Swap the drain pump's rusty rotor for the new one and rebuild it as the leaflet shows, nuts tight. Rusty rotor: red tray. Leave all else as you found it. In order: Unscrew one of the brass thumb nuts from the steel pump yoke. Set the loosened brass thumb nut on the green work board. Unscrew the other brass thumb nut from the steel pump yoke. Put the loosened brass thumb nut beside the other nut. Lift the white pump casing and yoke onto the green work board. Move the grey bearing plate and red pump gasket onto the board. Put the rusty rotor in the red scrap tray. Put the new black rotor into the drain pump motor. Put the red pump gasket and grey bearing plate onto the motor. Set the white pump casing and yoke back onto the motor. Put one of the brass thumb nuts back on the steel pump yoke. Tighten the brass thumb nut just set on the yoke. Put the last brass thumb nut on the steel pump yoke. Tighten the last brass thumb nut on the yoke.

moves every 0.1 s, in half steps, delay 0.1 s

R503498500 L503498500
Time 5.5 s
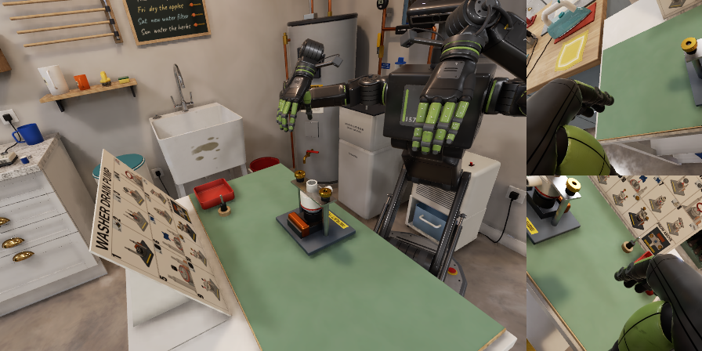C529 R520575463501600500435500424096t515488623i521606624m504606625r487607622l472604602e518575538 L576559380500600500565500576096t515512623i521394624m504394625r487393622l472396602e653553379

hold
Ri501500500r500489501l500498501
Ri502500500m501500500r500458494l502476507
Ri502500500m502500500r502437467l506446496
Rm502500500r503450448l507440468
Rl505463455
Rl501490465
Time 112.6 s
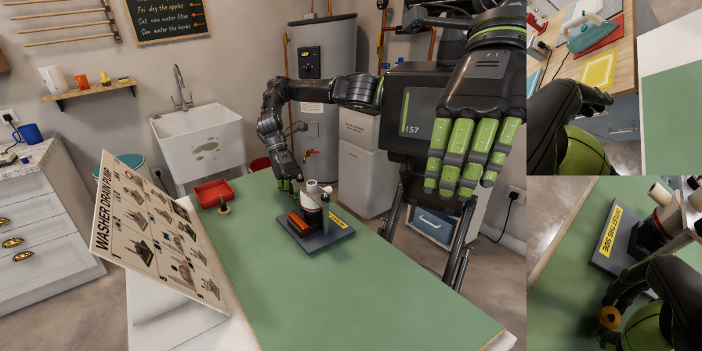C529 R509617425500600500535500406019t514529624i524563625m506562625r490543556l478542551e508559520 L555548331500600500563500577096t515512623i521394624m504394625r487393622l472396602e632542331

R503504499
R502504501
R504504502
R502498501
R503498499t502509497m500495498
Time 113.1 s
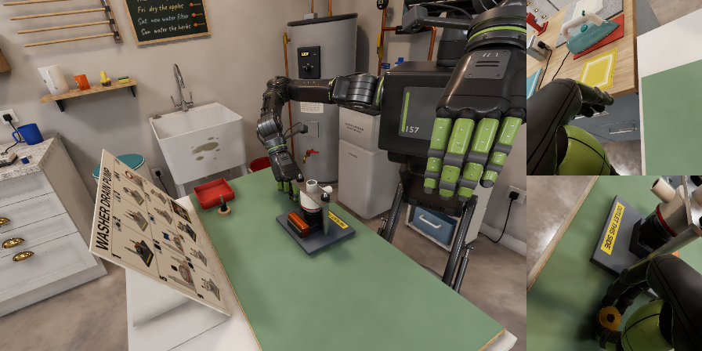C529 R508619425500600500535500406019t515529625i524563625m506562625r490543556l478542551e507559520 L555547331500600500563500577096t515512623i521394624m504394625r487393622l472396602e632542331

R503498499
hold
hold
hold
Rm500496499
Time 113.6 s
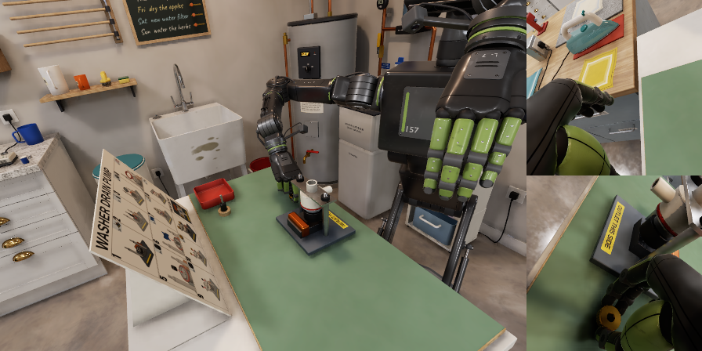C529 R508619425500600500535500406019t516529624i524563625m506562625r490543556l478542551e507559520 L555548331500600500563500577096t515512623i521394624m504394625r487393622l472396602e632542331

R504496500500498500500t500504499i499498499m500498499
R504496500500496500500t500499500i500501500m500501500
R502498501500498500500t500498500i500502500m500502500
R502494501500504500500t500496500i500504500m500504500
R503476499499506502500t500493500i500507500m500509500r500498502l500499502
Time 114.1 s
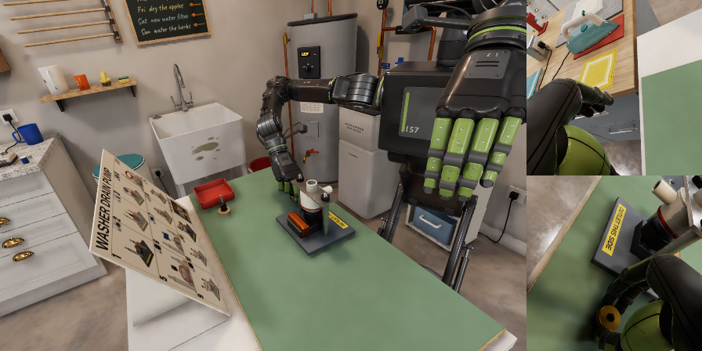C529 R509619425500600500537500407022t516527624i524565625m506564625r490543556l478542551e507559519 L555548331500600500563500577096t515512623i521394624m504394625r487393622l472396602e632542331

R505450498500510500500t500495500r500499503l500499503
R505422496500520500500r500498507l501498505
R506402492500530500500l500499503
R507392490500538500500r500500504l501498503
R508388489501542498500r500500502l501499503
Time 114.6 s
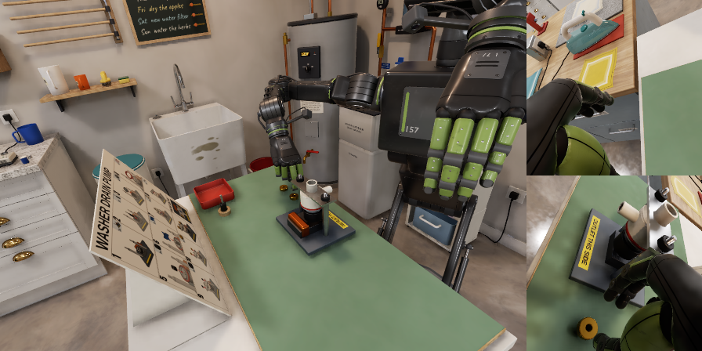C529 R509604423500600500522500402035t516522624i524572625m506572625r490541562l478540556e509559521 L555547331500600500563500577096t515512623i521394624m504394625r487393622l472396602e632542331

R511400474501546498500r500500502l501499503
R515418456501550498500
R523448428501556498500r500499501l500500501
R529478409501558498500r500499501
R532498402501554498500
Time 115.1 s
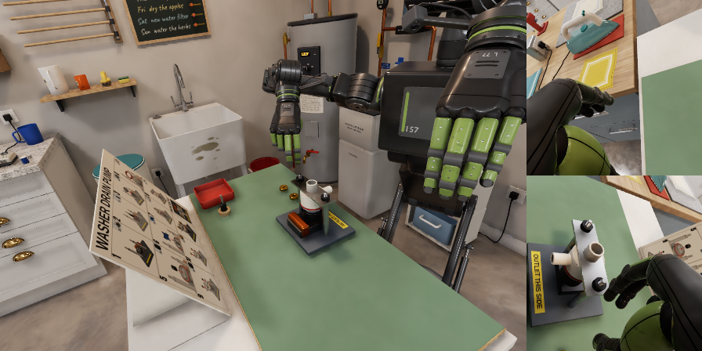C529 R511581413500600501477501403036t516521624i524572625m506573625r490541565l479539559e503547511 L555547331500600500563500577096t515512623i521394624m504394625r487393622l472396602e632542331

R530508405498546499500e487420377
R524514426498530499500
R517514452498514499500t499500500
R510510478
hold
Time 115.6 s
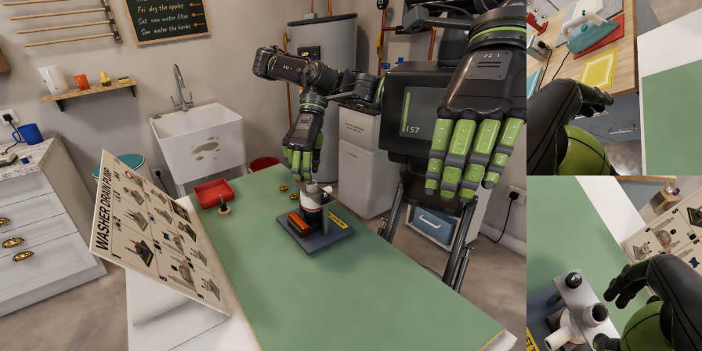C529 R517583392500600501445501416036t515521624i524572625m506573625r490540566l479539559e499530483 L555548331500600500563500577096t515512623i521394624m504394625r487393622l472396602e632542331

hold
hold
hold
hold
hold
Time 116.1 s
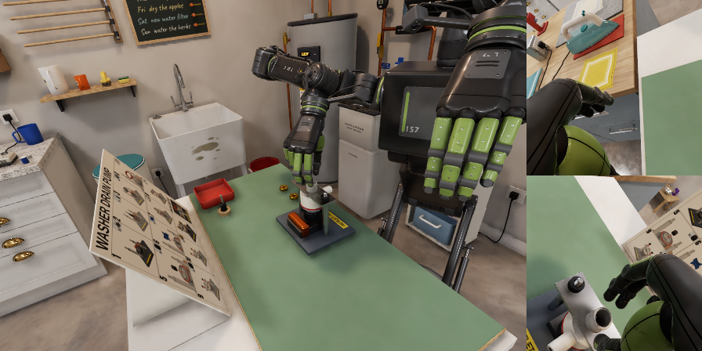C529 R518583391500600500445500416036t515521624i524572625m506573625r490540566l479539559e499530482 L555547331500600500563500577096t515512623i521394624m504394625r487393622l472396602e632542331

R502498501
R502500501
R502504501
R502508501
R502510501
R502508501
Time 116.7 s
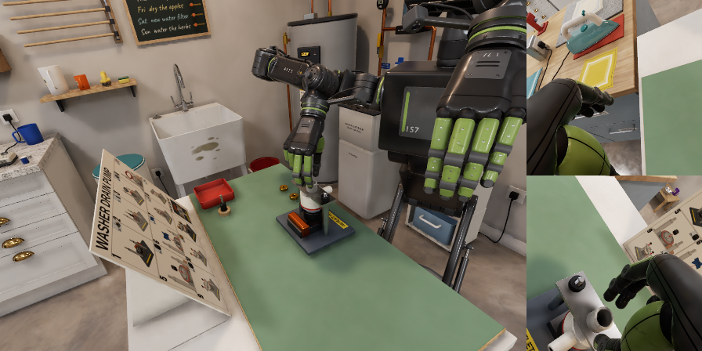C529 R517585391500600500445500416036t515521624i524572625m506573625r490540566l479539559e499530482 L555548331500600500563500577096t515512623i521394624m504394625r487393622l472396602e632542331

R502508501
R502508501
R504508500
R504508500
R502510501
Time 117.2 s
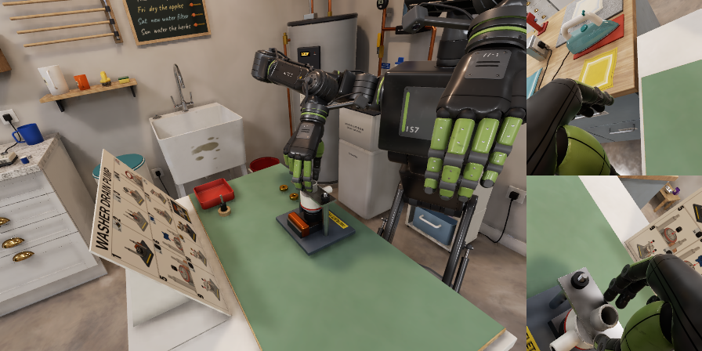C529 R517587391500600500445500416036t515521624i524572625m506573625r490540566l479539559e499531482 L555548331500600500563500577096t515512623i521394624m504394625r487393622l472396602e632542331

R502510501
R502508501
R502498501
hold
Rt501500500i499500500
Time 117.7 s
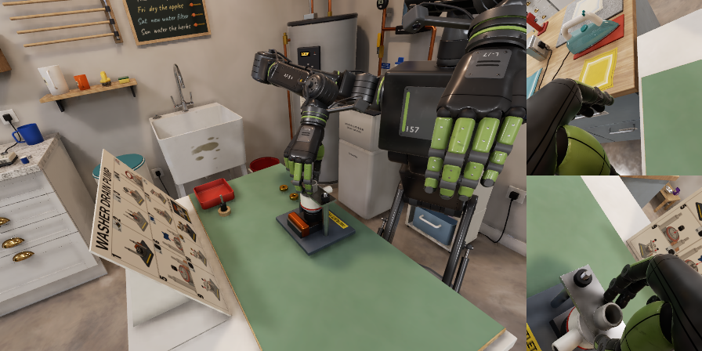C529 R517589391500600500445500416036t514521624i524572625m506573625r490540566l479539559e498532482 L555547331500600500563500577096t515512623i521394624m504394625r487393622l472396602e632542331

hold
R504498502
hold
Rt500504500i500496500m500496500
hold
R504496500i501496500m500496500
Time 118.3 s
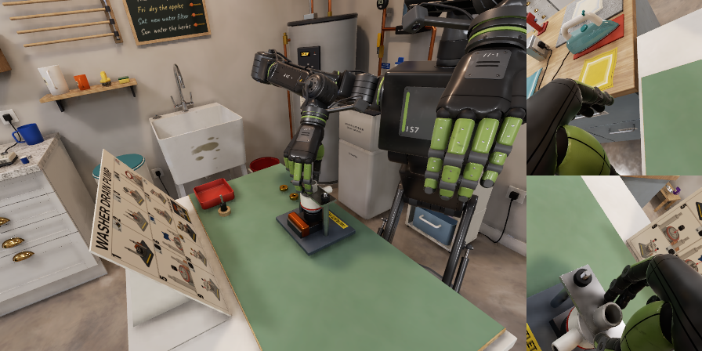C529 R517589391500600500445500416032t515523624i523570625m506570625r490540566l479539559e498532482 L555548331500600500563500577096t515512623i521394624m504394625r487393622l472396602e632542331

Rt500503500i501496500m500496500
Rt500503500i500496500m500496500
Rt500503500i500496500m500496500
R502498501t500503500i499500500m500496500
Rt500503500i500501500m500496500
Rt500504500m500498500
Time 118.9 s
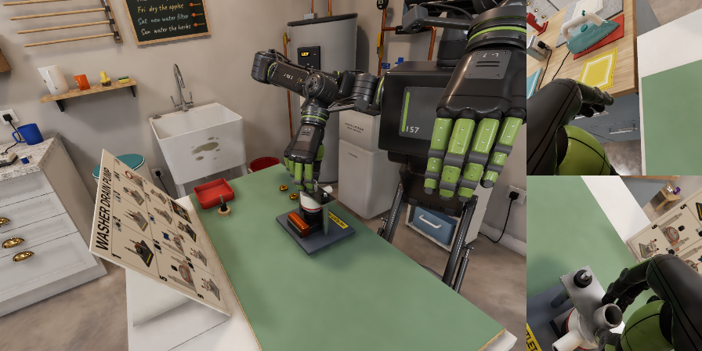C529 R517589391500600500445500416022t515528624i524566625m506564625r490540566l479539559e498532482 L555548331500600500563500577096t515512623i521394624m504394625r487393622l472396602e632542331

Rt500504499i500496499r500500499
Rt501508498i499494499m500496498r500500497l500500498
Rt501510497i499493498m500495497l501500497
Rt501512496i499493498m500494497r500500497
R504494502r500500497l501501497
R504480502t501512497i499493499r500500497
R501464498r500500497l500500498
R493450496t501514496i499491498m500494498r500500497l500500498
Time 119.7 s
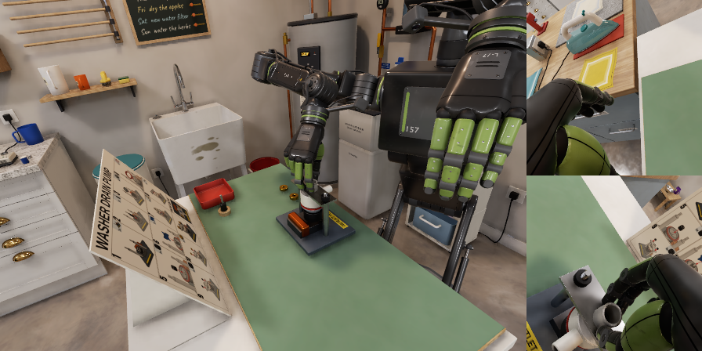C529 R517588391500600500445500416018t515530624i524565625m506562624r490540561l479540555e498532482 L555548331500600500563500577096t515512623i521394624m504394625r487393622l472396602e632542331

R482446491t501516495i499490497m500493498l500500498
R465456481t502518494i498490496m500492497r500501498l500501498
R449476473
R432492466t502519494i498489497m500492497l500501499e498502483
R420498459499500502500r499501499l500501499e496504478
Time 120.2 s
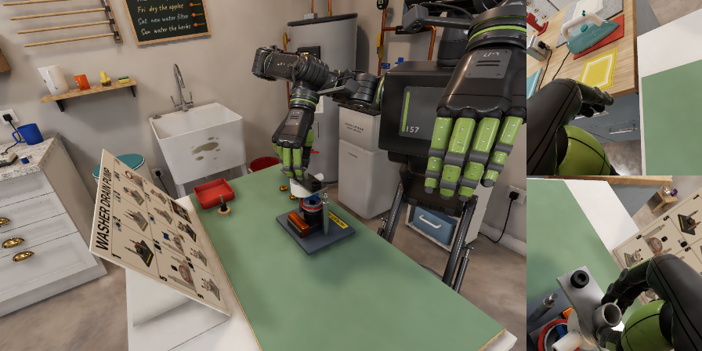C529 R510578387500600501445501416017t515530624i524564625m506561624r491540558l479540552e499530481 L555547331500600500563500577096t515512623i521394624m504394625r487393622l472396602e632542331

R418504458e495510472
R422512460e494514469
R436530468r500502499e493518471
R454548475e491526475
R470568484e492528482
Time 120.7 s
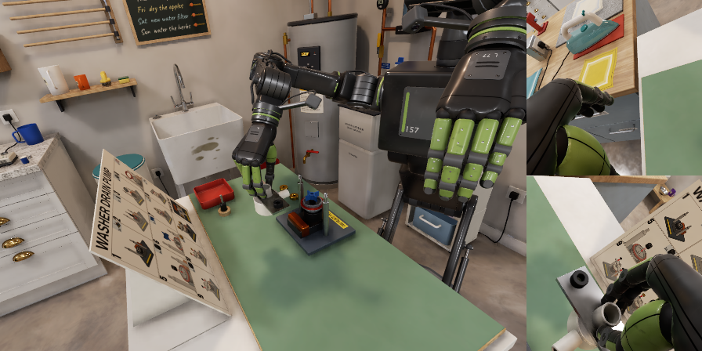C529 R489582376501600501445501416017t515531624i524564626m506561625r490542556l478541551e498533474 L555548331500600500563500577096t515512623i521394624m504394625r487393622l472396602e632542331

R482578491e491530486
R488580493e491532486
R489574494e492530485
R491558495
R495538497
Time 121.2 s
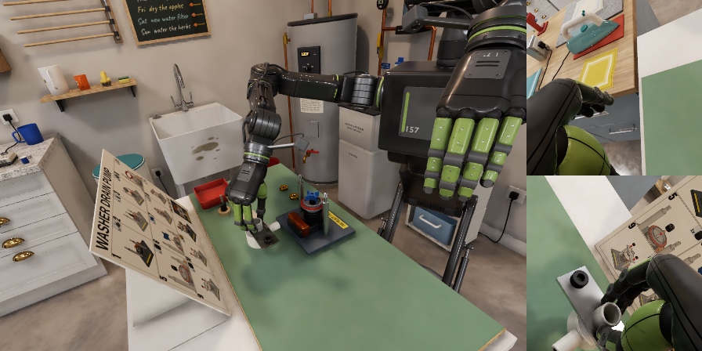C529 R483602373500600501446501416017t515531624i524564626m506561625r490543556l478541551e495541470 L555547331500600500563500577096t515512623i521394624m504394625r487393622l472396602e632542331

R500518500
R503502499
hold
hold
hold
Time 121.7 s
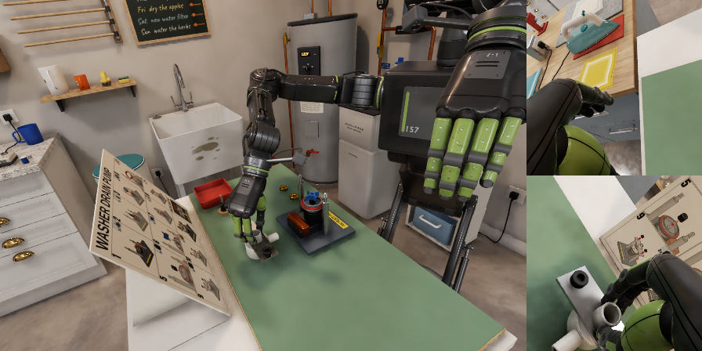C529 R482608373500600500446500416017t515531624i524564626m506561625r490543556l478541551e495543469 L555548331500600500563500577096t515512623i521394624m504394625r487393622l472396602e632542331

R502498501
R504502502
R504504502
R504504502
R502502501
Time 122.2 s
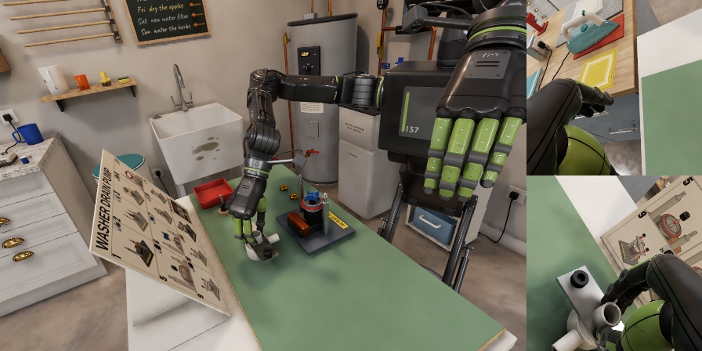C529 R482609373500600500446500416017t515531624i524564626m506561625r490543556l478541551e495544469 L555548331500600500563500577096t515512623i521394624m504394625r487393622l472396602e632542331

R503496499
R503494499t503519494i498488496
hold
hold
hold
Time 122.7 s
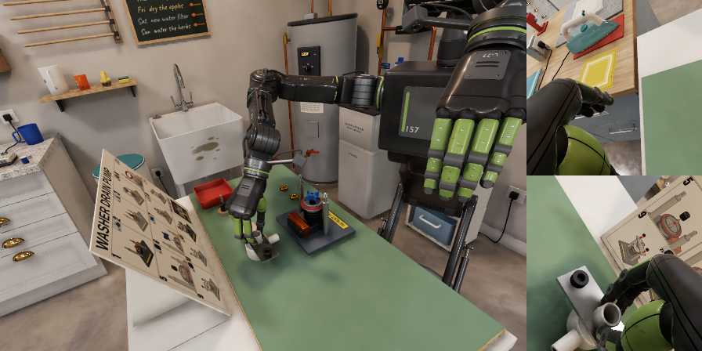C529 R482609373500600500446500416017t515530624i524564626m506561625r490543556l478541551e495544469 L555548331500600500563500577096t515512623i521394624m504394625r487393622l472396602e632542331

hold
R502498501500498500500t502513497i498492498m499495498
R502498501500496500500t500503500i500498500m500499500
R502496501500500500500t500499500i500502500m500502500
R504494502500504500500t500497500i500504500m501504500
R504478500t500494500i500507500m500508500r500500501l500500501
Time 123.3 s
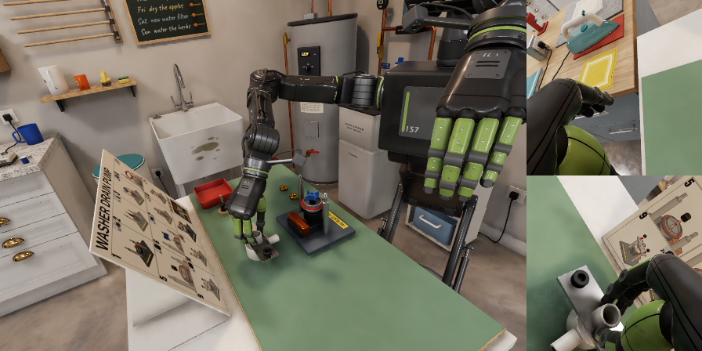C529 R481609373500600500446500416020t515528625i525565626m506562625r490543556l478541551e495544469 L555547331500600500563500577096t515512623i521394624m504394625r487393622l472396602e632542331

R504458500t500481499i500518499m500520500r500498504l500500503
R509434505t500477499i500523499m500525500r500499503l500499503
R516414509t500482500m500519500r500498506l501498505
R526406511i499508500l500499503e509462512
R536412517r500500504l500500503e511460513
